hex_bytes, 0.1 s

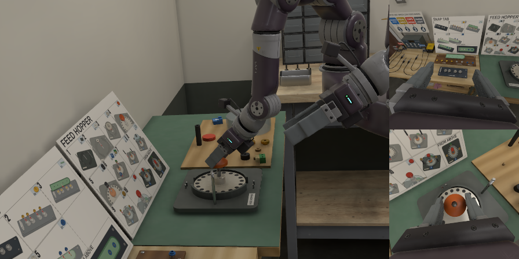R 6 572 1369, -58 73 37, 53 0 84, 52. L 143 340 905, -87 50 -1, 12 23 97, 94. Base. Camera 678, -3 33 94, 100 10 0

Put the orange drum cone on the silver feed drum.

7E08018268008008008EC800800800800800800000800800800
